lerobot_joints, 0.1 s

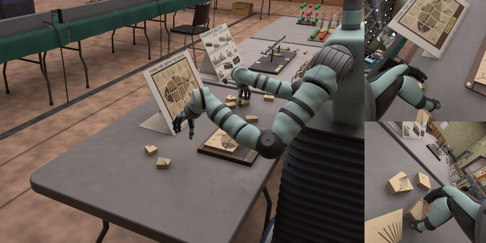R joints 32 1 3 79 16 -139 147, 488 -296 23, 0 0 -100, -13 -99 0, 53, tips 13 7 104, 18 72 106, 4 74 105. L joints 23 41 -8 100 68 -83 24, 520 304 103, 0 0 -100, -94 34 -1, 56, tips 13 -5 105, 18 -73 105, 3 -74 106. Torso joints 253. Base. Camera -55 1443 771, 41 -80 -44, -88 -47 2
{"right_j1.pos": 31.6, "right_j2.pos": 1.3, "right_j3.pos": 2.7, "right_j4.pos": 79.1, "right_j5.pos": 16.5, "right_j6.pos": -139.0, "right_j7.pos": 146.7, "right_grip.pos": 66, "right_thumb_x.pos": 13.0, "right_thumb_y.pos": 7.2, "right_thumb_z.pos": 104.5, "right_index_x.pos": 17.5, "right_index_y.pos": 71.9, "right_index_z.pos": 105.5, "right_middle_x.pos": 3.6, "right_middle_y.pos": 73.7, "right_middle_z.pos": 105.3, "left_j1.pos": 22.6, "left_j2.pos": 41.1, "left_j3.pos": -7.9, "left_j4.pos": 100.4, "left_j5.pos": 68.1, "left_j6.pos": -82.7, "left_j7.pos": 24.1, "left_grip.pos": 70, "left_thumb_x.pos": 13.0, "left_thumb_y.pos": -4.8, "left_thumb_z.pos": 104.7, "left_index_x.pos": 17.7, "left_index_y.pos": -73.3, "left_index_z.pos": 105.4, "left_middle_x.pos": 3.1, "left_middle_y.pos": -73.7, "left_middle_z.pos": 105.7, "t1.pos": 252.6, "forward.pos": 0.0, "left.pos": 0.0, "turn_left.pos": 0.0}

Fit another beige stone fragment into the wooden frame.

{"right_j1.pos": 31.6, "right_j2.pos": 1.3, "right_j3.pos": 2.7, "right_j4.pos": 79.0, "right_j5.pos": 16.5, "right_j6.pos": -138.9, "right_j7.pos": 146.6, "right_grip.pos": 44, "right_thumb_x.pos": 13.9, "right_thumb_y.pos": 25.9, "right_thumb_z.pos": 102.6, "right_index_x.pos": 17.3, "right_index_y.pos": 59.8, "right_index_z.pos": 104.5, "right_middle_x.pos": 3.3, "right_middle_y.pos": 64.9, "right_middle_z.pos": 104.0, "left_j1.pos": 22.6, "left_j2.pos": 41.1, "left_j3.pos": -7.9, "left_j4.pos": 100.4, "left_j5.pos": 68.1, "left_j6.pos": -82.7, "left_j7.pos": 24.0, "left_grip.pos": 69, "left_thumb_x.pos": 13.0, "left_thumb_y.pos": -4.4, "left_thumb_z.pos": 104.7, "left_index_x.pos": 17.7, "left_index_y.pos": -73.0, "left_index_z.pos": 105.4, "left_middle_x.pos": 3.2, "left_middle_y.pos": -73.5, "left_middle_z.pos": 105.7, "t1.pos": 252.5, "forward.pos": 0.0, "left.pos": -0.2, "turn_left.pos": 0.0}
